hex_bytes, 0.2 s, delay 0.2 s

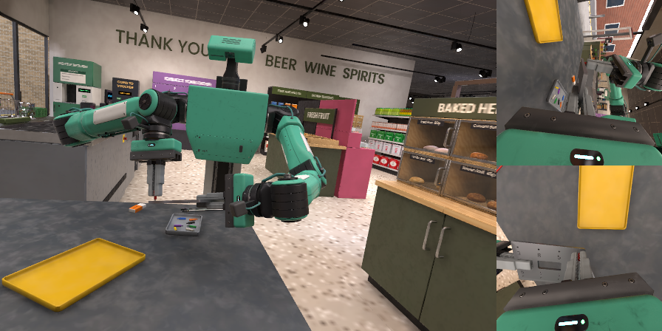R -198 208 657, 12 94 -32, -97 18 17, 5. L -80 211 632, -86 26 43, -12 -94 31, 6. Camera 343, 2 18 98, 99 -11 0

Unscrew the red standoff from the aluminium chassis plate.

8007FF8007F0801243FFF800800800800800800FFF
